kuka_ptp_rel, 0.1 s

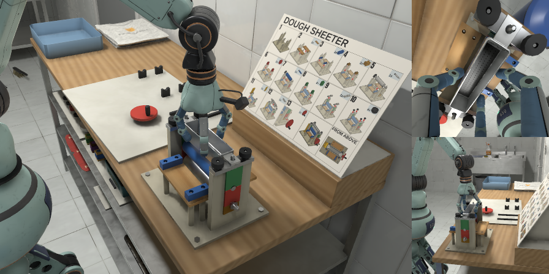R joints 35 16 102 6 54 142, 392 -270 187, 4 -3 -100, -100 0 -4, 65, tips 0 -41 147, 35 21 146, -35 20 146. Torso joints 280. Base. Camera 16 -847 660, 46 69 -56, 84 -54 2

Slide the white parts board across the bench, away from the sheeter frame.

PTP_REL {A1 0.05, A2 -0.36, A3 -0.38, A4 -0.04, A5 0.73, A6 0.03}
GRIP(65.7)
